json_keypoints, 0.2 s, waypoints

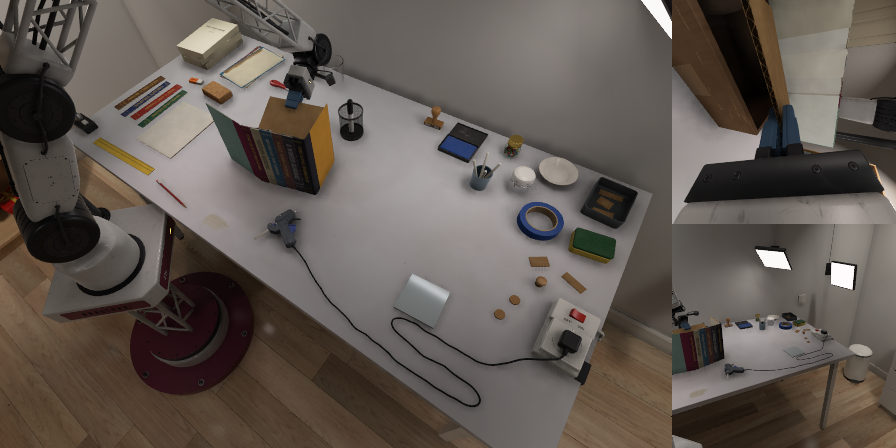R 654 304 175, -46 -80 -38, -19 -33 93, 3. Camera 710 -614 903, 1 54 -84, 99 -15 -8
{"arm": {"points": [710.1, 400.1, 219.8, 656.5, 307.6, 164.1, 652.2, 300.1, 185.4]}}

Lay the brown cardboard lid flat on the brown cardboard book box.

{"arm": {"points": [715.2, 390.6, 214.8, 660.9, 297.9, 160.5, 657.1, 291.3, 179.0]}}
